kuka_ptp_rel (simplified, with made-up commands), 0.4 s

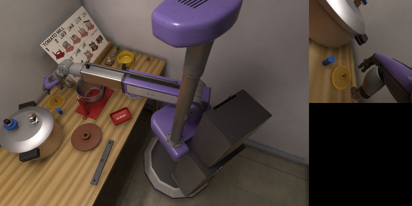R joints -43 93 196 18 -51 -51, 605 583 123, 31 4 -95, 13 99 8, 56, tips 15 11 122, 24 84 123, 6 80 123, -9 32 79, -18 32 71. Torso joints 600. Base. Camera -299 478 1069, 45 -31 -84, -55 -84 2

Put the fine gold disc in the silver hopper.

PTP_REL {A1 -1.31, A2 -3.77, A3 26.6, A4 0.20, A5 1.00, A6 -6.03}
GRIP(34.1)
SET_thumb({thumb_x 0.1, thumb_y 8.4, thumb_z 0.1})
SET_index({index_x 0.0, index_y -8.6, index_z 0.3})
SET_middle({middle_x 0.0, middle_y -8.1, middle_z 0.0})
